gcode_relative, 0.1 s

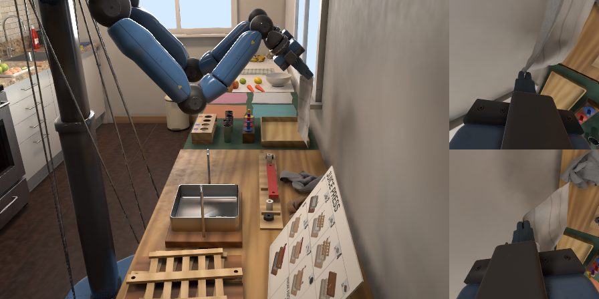R 688 -144 403, 71 -6 -70, -69 14 -71, 3. L 728 88 403, 70 -12 -71, -70 12 -71, 2. Base. Camera 232 -1426 709, 12 91 -40, 99 -14 -3

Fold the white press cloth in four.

T1 G91 G1 X0.0 Y0.0 Z0.0 A0.0 B0.0 C0.0 S5.1
T2 G91 G1 X0.0 Y0.0 Z0.0 A0.0 B0.0 C0.0 S5.5
